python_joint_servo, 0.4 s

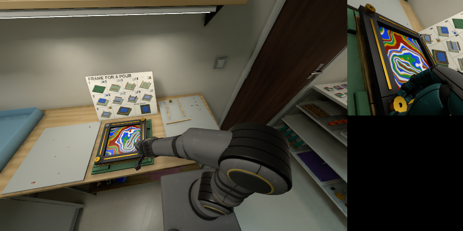R joints -62 -4 -11 142 -56 10 66, 293 269 74, 0 0 -100, 79 61 0, 21, tips 12 22 105, 20 56 106, 5 56 105. Torso joints 584. Base. Head -9 49. Camera 16 147 654, 65 -10 -75, -15 -99 0
arm.servo_j([-1.088, -0.076, -0.198, 2.476, -0.977, 0.183, 1.151])
arm.gripper.move(0.021)
arm.move_thumb(0.012, 0.022, 0.105)
arm.move_index(0.020, 0.056, 0.106)
arm.move_middle(0.005, 0.056, 0.105)
torso.move(0.584)
base.move(0.000, 0.000, 0.000)
head.move(-0.150, 0.850)

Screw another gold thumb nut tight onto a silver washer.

arm.servo_j([-1.074, -0.061, -0.131, 2.466, -1.105, 0.285, 1.428])
arm.gripper.move(0.002)
arm.move_thumb(0.014, 0.045, 0.096)
arm.move_index(0.019, 0.045, 0.102)
arm.move_middle(0.004, 0.047, 0.101)
head.move(-0.149, 0.848)
